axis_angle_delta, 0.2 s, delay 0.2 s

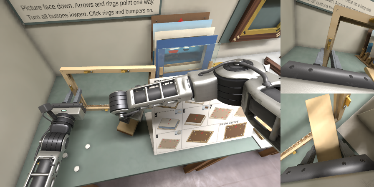R 402 66 39, 36 -8 -93, -25 -97 -2, 71. L 437 305 132, 99 11 1, 11 -99 0, 21. Base. Head 5 50. Camera 116 7 532, 64 6 -76, 9 -100 0

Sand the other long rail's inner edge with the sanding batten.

right position: -5.3 1.0 -0.1; rotation: 0.25 0.97 -0.07 0.7; gripper: 6.1
left position: 0.0 0.0 -0.3; rotation: -0.37 0.93 0.02 0.5; gripper: 0.0
